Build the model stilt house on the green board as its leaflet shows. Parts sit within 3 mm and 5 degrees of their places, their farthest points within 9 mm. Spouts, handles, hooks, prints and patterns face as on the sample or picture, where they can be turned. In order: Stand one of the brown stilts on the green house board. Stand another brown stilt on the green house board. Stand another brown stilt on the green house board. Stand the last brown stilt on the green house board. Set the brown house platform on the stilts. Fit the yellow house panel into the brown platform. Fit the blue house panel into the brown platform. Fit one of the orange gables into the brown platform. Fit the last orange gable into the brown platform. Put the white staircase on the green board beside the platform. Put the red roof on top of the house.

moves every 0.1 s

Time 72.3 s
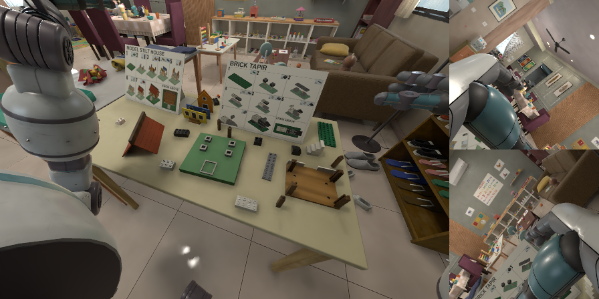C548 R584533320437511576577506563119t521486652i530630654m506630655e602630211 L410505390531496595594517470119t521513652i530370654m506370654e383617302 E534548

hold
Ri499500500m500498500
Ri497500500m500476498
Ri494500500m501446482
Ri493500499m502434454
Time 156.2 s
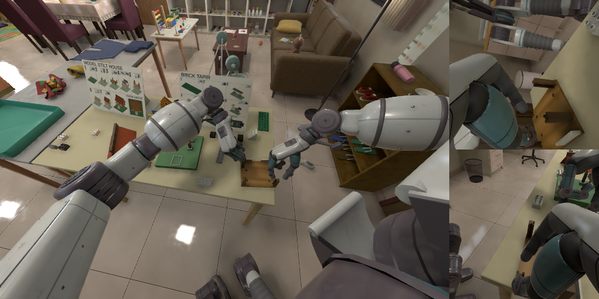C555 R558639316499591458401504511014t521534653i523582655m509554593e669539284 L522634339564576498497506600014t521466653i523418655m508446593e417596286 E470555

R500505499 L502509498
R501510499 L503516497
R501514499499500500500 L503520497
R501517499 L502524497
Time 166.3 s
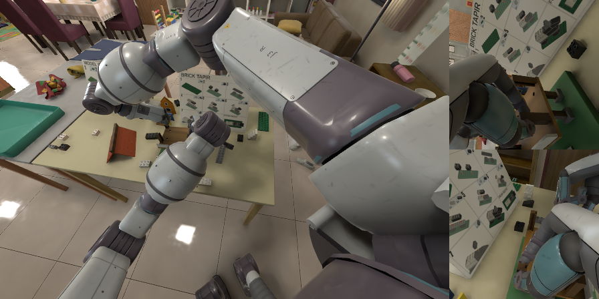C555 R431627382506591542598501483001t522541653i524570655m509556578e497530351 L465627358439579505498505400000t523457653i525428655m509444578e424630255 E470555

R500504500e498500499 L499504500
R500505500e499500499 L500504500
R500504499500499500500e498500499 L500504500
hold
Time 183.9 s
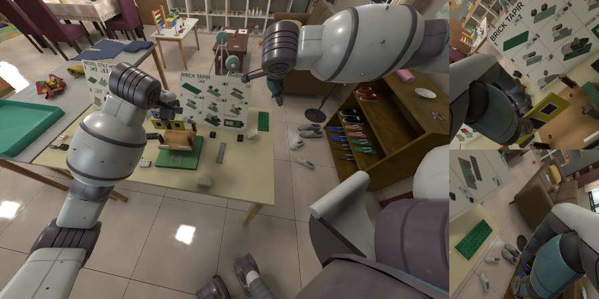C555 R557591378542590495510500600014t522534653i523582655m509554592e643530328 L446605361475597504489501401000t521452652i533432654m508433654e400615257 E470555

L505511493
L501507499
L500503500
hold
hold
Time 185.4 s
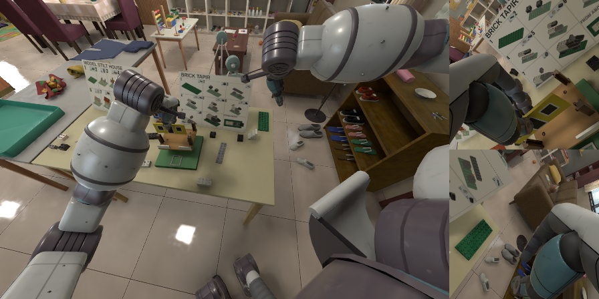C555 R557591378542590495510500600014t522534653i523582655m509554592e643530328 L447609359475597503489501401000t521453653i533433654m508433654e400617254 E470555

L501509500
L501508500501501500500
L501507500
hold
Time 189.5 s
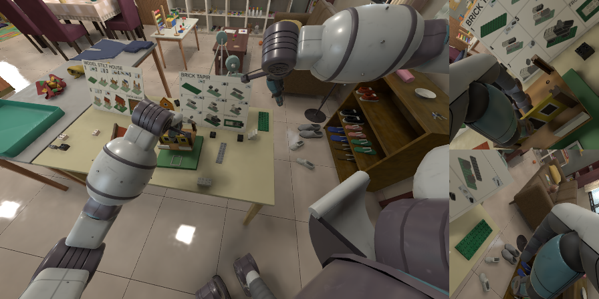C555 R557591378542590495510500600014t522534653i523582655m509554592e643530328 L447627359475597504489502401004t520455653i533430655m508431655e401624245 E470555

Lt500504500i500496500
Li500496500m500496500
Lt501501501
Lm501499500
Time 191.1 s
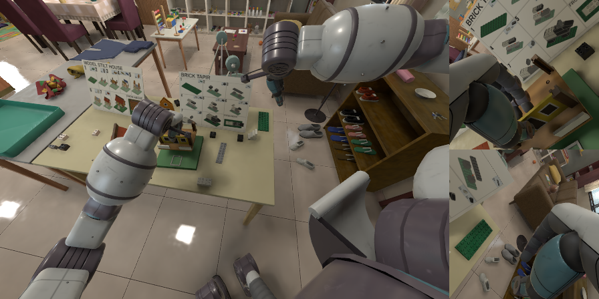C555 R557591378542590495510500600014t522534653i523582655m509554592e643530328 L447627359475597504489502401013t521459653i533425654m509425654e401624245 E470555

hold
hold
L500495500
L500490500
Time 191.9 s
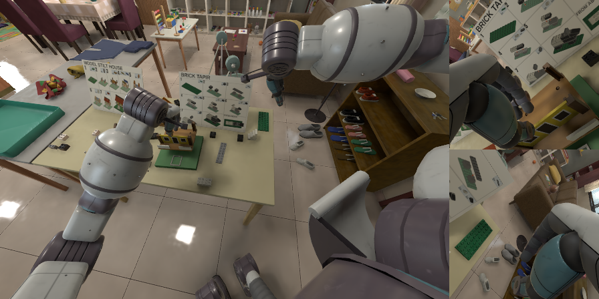C555 R557591378542590496510500600014t522534653i523582655m509554592e643530328 L446618362477597504489502401013t521459653i533425654m509425654e400620250 E470555

L472485537499503495500
L468496542499502495500
L467504544499502495500
L468509544500502495500
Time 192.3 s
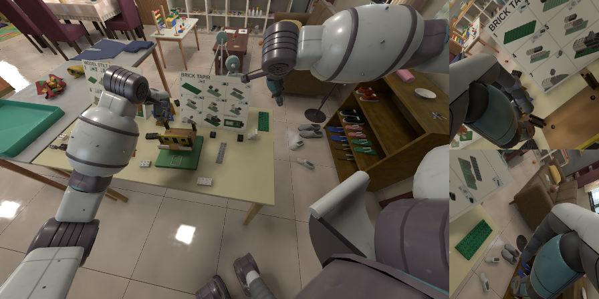C555 R557591378543590495510500600014t522534653i523582655m509554592e643530328 L434615378484599502485500401013t521459653i533425654m509425654e399613258 E470555

L468511544500502496500
L467512543500502496500e499482518
L467511544501502496500
L467513543501502496500
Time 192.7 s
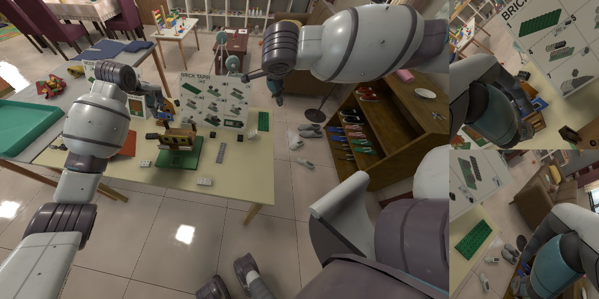C555 R557591378543590496510500600014t522534653i523582655m509554592e643530328 L421619396490599502482500402013t521459653i533425654m509425654e399606266 E470555

L468517543500502496500
L469519542500503496500
L471523540501503496500
L474528535501502496500
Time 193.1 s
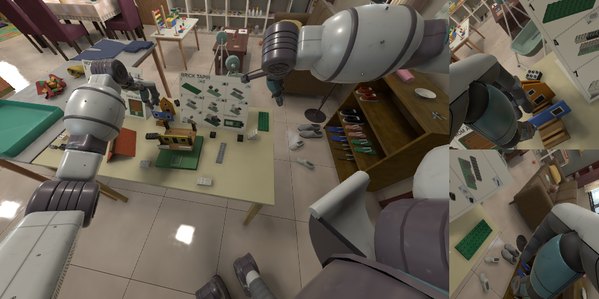C555 R557591378543590496510500600014t522534653i523582655m509554592e643530328 L409627413497600500478500402013t521459653i533425654m509425654e403596278 E470555

L480531526500501497500
L487530517500501498500
L494524508501501499500
L498516502
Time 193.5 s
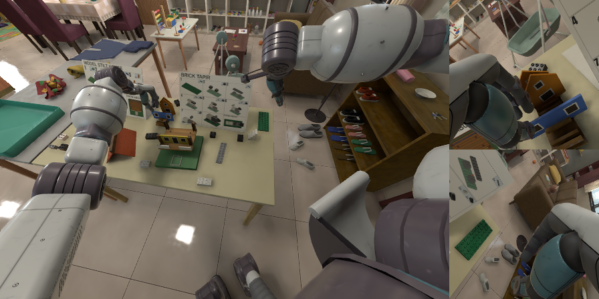C555 R557591378543590495510500600014t522534653i523582655m509554592e643530328 L403638421501600500477500403013t521459653i533425654m509425654e409589285 E470555

L499508500
hold
hold
hold
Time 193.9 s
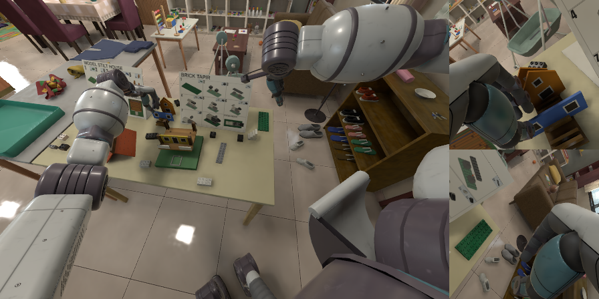C555 R557591378542590495510500600014t522534653i523582655m509554592e643530328 L403640421501600500477501403013t521459653i533425654m509425654e409590285 E470555

L500503500
L500506500
L499511500
L499514501500499500500t500498500i500501500m500502500
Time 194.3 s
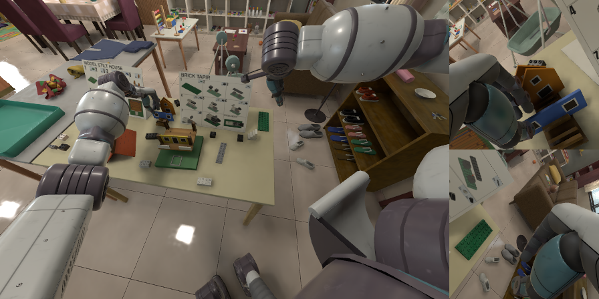C555 R557591378542590495510500600014t522534653i523582655m509554592e643531328 L403643421501600500477501403013t521459653i533425654m509425654e410591285 E470555

L500512501t500495500i500504500m500505500
L500508501500499500500t500495500
Lt500495500i500504500m500505500
L500501500t500495500i500504500m500505500
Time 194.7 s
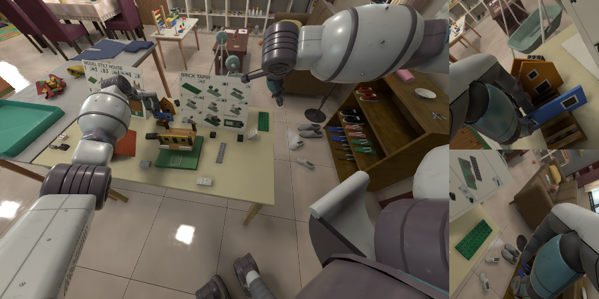C555 R557591378542590495510500600014t522534653i523582655m509554592e643530328 L403646422501600500478500402005t521454653i533429654m509429654e411591285 E470555

Lt500495500i500504500m500505500
Lt500499499i500501500m500501499
Lt501493497i500502499m499503498
Lt501486495i499505498m499506497
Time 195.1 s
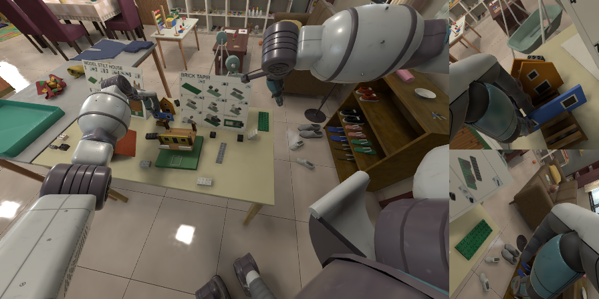C555 R557591378542590495510500600014t522534653i523582655m509554592e643530328 L403646422501600500478500402002t521453653i534431655m509432655e411591285 E470555

Lt502482494i499507497m499508496
L500500500
Lm499508496
hold
L500499500
L500496500
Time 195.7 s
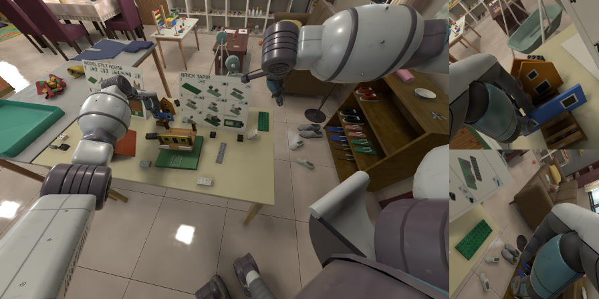C555 R557591378542590495510500600014t522534653i523582655m509554592e643530328 L403646422501600500478500402000t522451653i534431654m509432654e411591285 E470555

L500491500
L500484500
L500478499
L502470497500499500500
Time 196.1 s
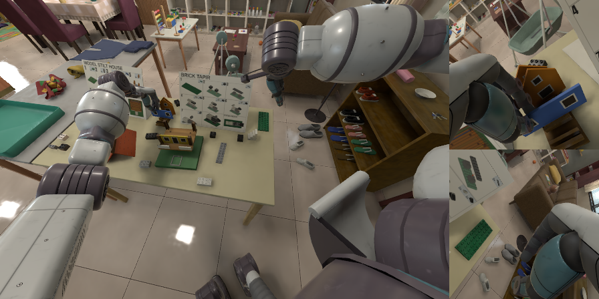C555 R557591378542590495510500600014t522534653i523582655m509554592e643530328 L403641422500600500478501402000t522451653i534431654m509432654e410591285 E470555

L505465494500498500500
L511460488501498500500
L517458482501498499500e485509485
L523461475500497499500e485512482
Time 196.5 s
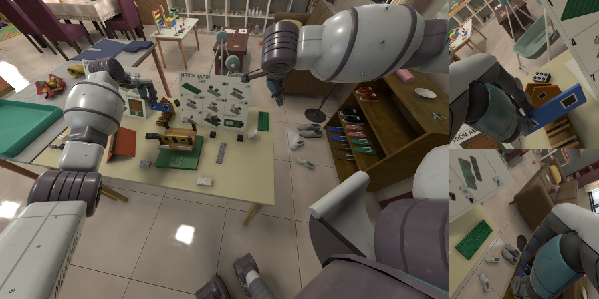C555 R557591378542590495510500600014t522534653i523582655m509554592e643530328 L407625417500600502481502402000t522451653i534431654m509432654e405593280 E470555

L528466470
L531473467500498500500
L533476465500498500500
L534480464500498499500e488511481
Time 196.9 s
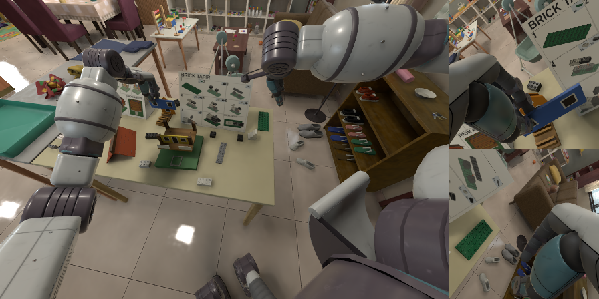C555 R557591378542590495510500600014t522534653i523582655m509554592e643530328 L419612404500600503484503401000t522451653i534431654m509432654e400600272 E470555

L535482463499498499500e483505481
L534486462499498499500e487506483
L534490463499498499500e495512485
L529496469499498499500
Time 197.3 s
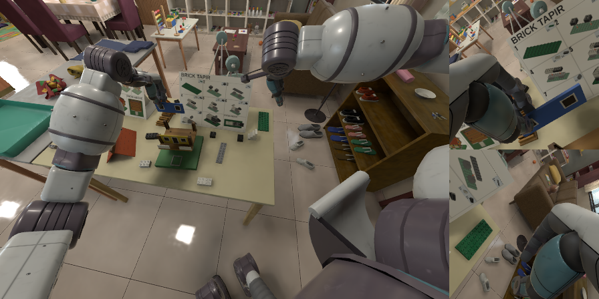C555 R557591378542590495510500600014t522534653i523582655m509554592e643530328 L433605389500600504487504401000t522451653i534431654m509432654e396604265 E470555

L523503476499498499500
L514509486
L506510494
hold
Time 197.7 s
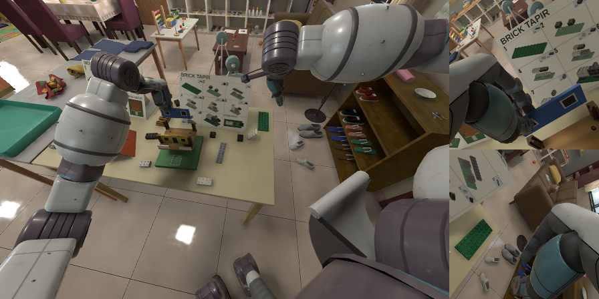C555 R557591378542590495510500600014t522534653i523582655m509554592e643530328 L439607382501600504489504401000t522451653i534431654m509432654e396608261 E470555

L500503500500500500500
hold
hold
L500502501i498508497
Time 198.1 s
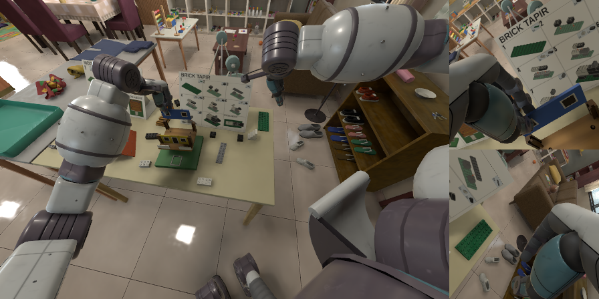C555 R557591378542590495510500600014t522534653i523582655m509554592e643530328 L439608382501600504489504401000t522451653i534431654m509432654e396608261 E470555

L500505501
L500508501
L501509500
L501508500
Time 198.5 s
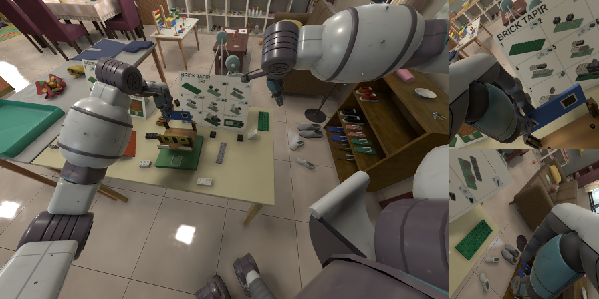C555 R557591378542590495510500600014t522534653i523582655m509554592e643530328 L439611382501600503489504401000t521451653i533431654m509432654e397610260 E470555

L501507500
hold
hold
hold
hold
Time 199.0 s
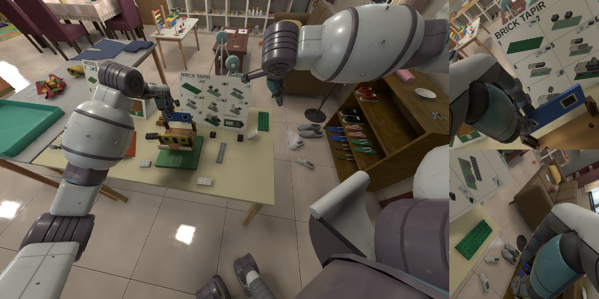C555 R557591378542590495510500600014t522534653i523582655m509554592e643530328 L440613382501600504489504401000t521451653i533431654m509432654e397610260 E470555

L499500500500501500500
hold
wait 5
Lt501485495
L501501500
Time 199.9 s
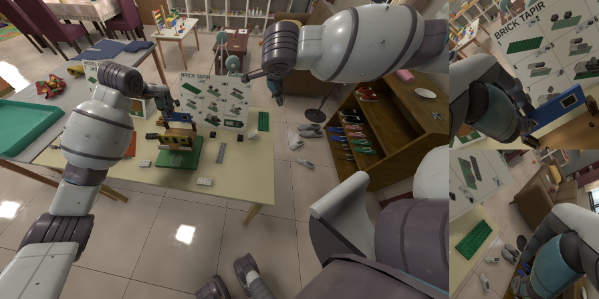C555 R557591378542590495510500600014t522534653i523582655m509554592e643530328 L439613382501600504489504401000t521451653i533431654m509432654e397610259 E470555

L501503500
L500504500
L500503500
L500502500
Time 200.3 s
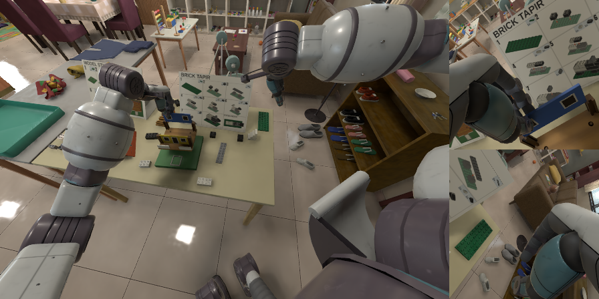C555 R557591378542590495510500600014t522534653i523582655m509554592e643530328 L440614382501600504489504401000t521451653i533431654m509432654e397611259 E470555

hold
hold
hold
L500504500
L500508500
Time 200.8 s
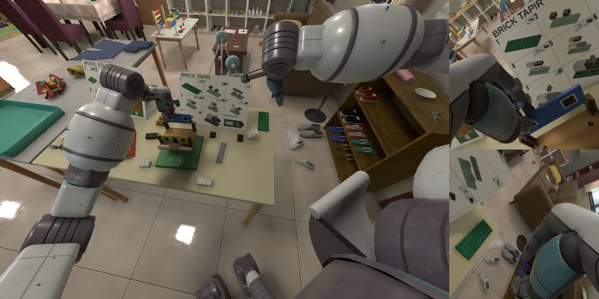C555 R557591378542590495510500600014t522534653i523582655m509554592e643530328 L440615382501600504488504401000t521451653i533431654m509432654e397611259 E470555

L500512500
L499514500
L499516500
L500517500
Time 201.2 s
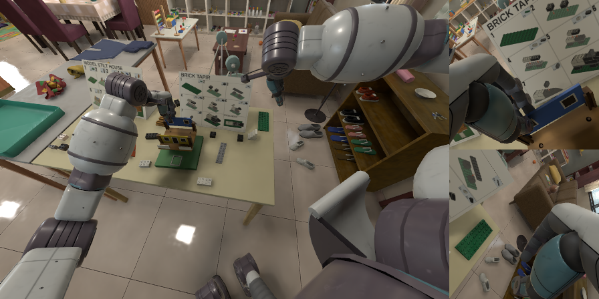C555 R557591378542590495510500600014t522534653i523582655m509554592e643530328 L439621382501600503489504401000t521451653i533431654m509432654e398613257 E470555

L500515500
L500514500
L500510500
L500508500
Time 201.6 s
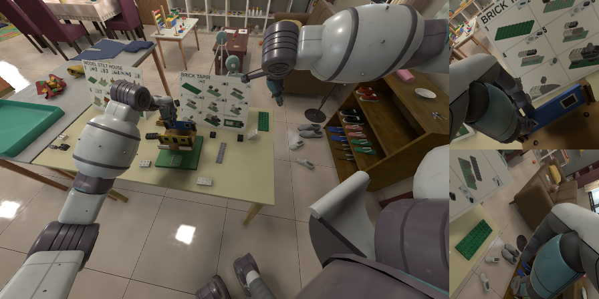C555 R557591378542590495510500600014t522534653i523582655m509554592e643530328 L440626382501600504489504401000t521451653i533431654m509432654e399616255 E470555

hold
hold
hold
L500501500t501488496i499506497m500506497
Lt500496499i500502499m500502499
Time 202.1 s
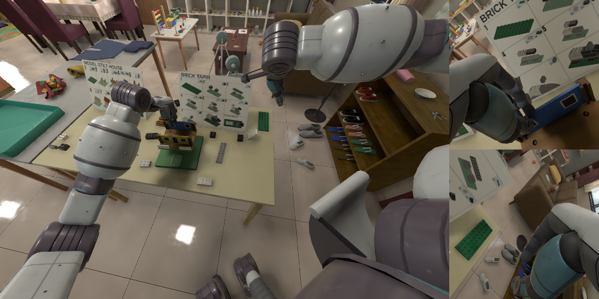C555 R557591378542590495510500600014t522534653i523582655m509554592e643530328 L439627382501600504489504401000t521452653i534431654m509432654e399616255 E470555

Lt500501500i500499500m500499500
hold
Lt500501500i500499500m500499500
Li500499500
Lt500503500i500497500m500497500
Lt500506499i500495500m500495499
Lt500505500m500495500
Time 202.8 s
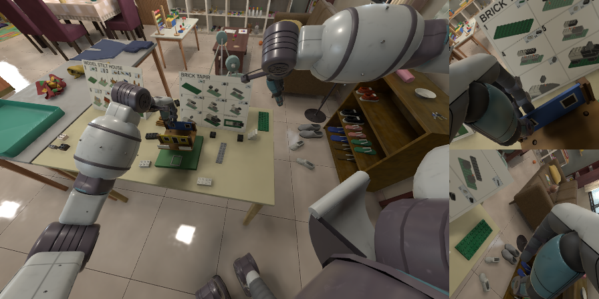C555 R557591378542590495510500600014t522534653i523582655m509554592e643530328 L440627382501600504489504401009t521456653i534427654m509428654e399616255 E470555

Li500498500m500497500
L500499500
L500496500
L500490500
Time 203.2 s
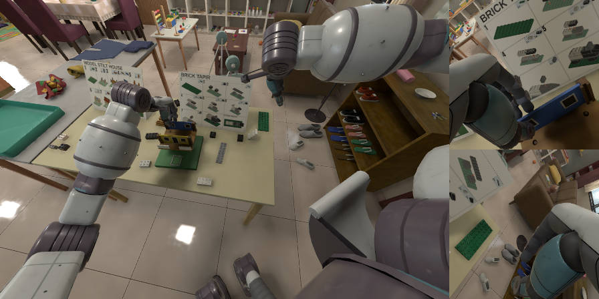C555 R557591378542590495510500600014t522534653i523582655m509554592e643530328 L439627382501600504489504401014t521459653i534425654m509425654e399616255 E470555

L500481500
L500474500
L500470500
L501471500
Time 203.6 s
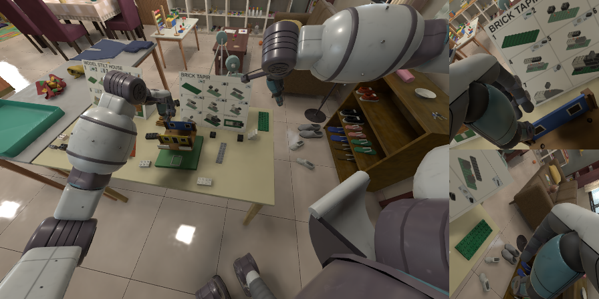C555 R557591378542590495510500600014t522534653i523582655m509554592e643530328 L439617382501600504488504401014t521459653i534425654m509425654e398612258 E470555

L500478500499499500500
L500487500
L500495500
hold
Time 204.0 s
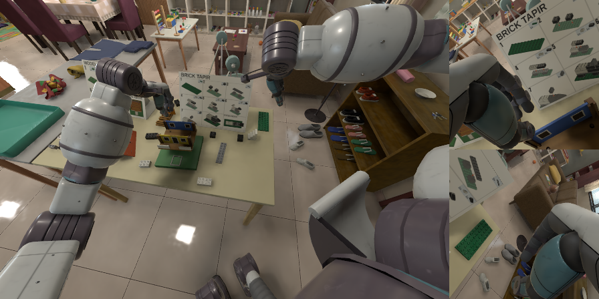C555 R557591378542590495510500600014t522534653i523582655m509554592e643530328 L439611382501600503489503401014t521459653i534425654m509425654e397610261 E470555

hold
L500500500i500500501
Lt500507501i500491503m500496501
Lt500524503i500475504m500481503
Lt500540501i499456500m499464503
Lt501542498i497457496m497461501
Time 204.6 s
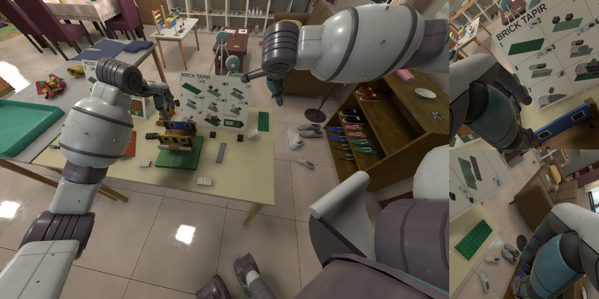C555 R557591378542590495510500600014t522534653i523582655m509554592e643530328 L440611382501600503489503401059t521482656i534399658m509406658e397610261 E470555

Lt501532496i496472495m497466497
Li497488497m498479497
Lt500507498
hold
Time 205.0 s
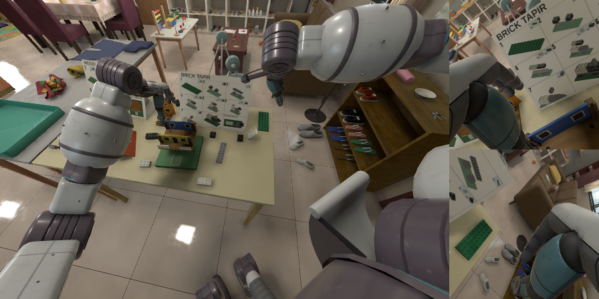C555 R557591378542590495510500600014t522534653i523582655m509554592e643530328 L440611382501600503489503401119t522513652i530370653m506371655e397610261 E470555

hold
hold
Le491493499
Le479482498
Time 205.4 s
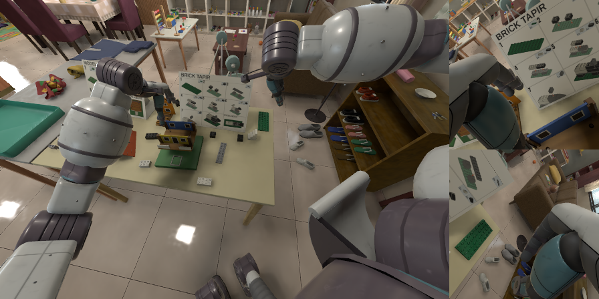C555 R557591377542590495510500600014t522534653i523582655m509554592e643530328 L440611382501600503489503401119t522514652i530370653m506370655e396609260 E470555

Le471473497
L499499500e470469497
Le471468497
Le473467498
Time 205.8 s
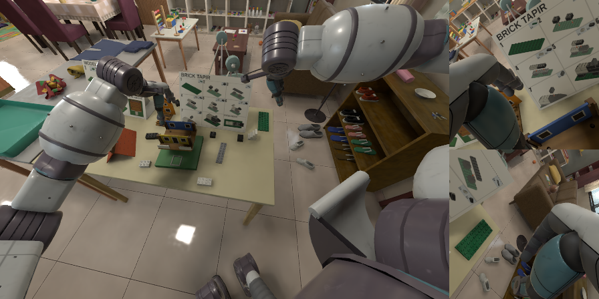C555 R557591378543590495510500600014t522534653i523582655m509554592e643530328 L440611382500600503489503401119t522514652i530370653m506370655e385597260 E470555

Le475467498
Le477466498
Le479465499
Le481464499
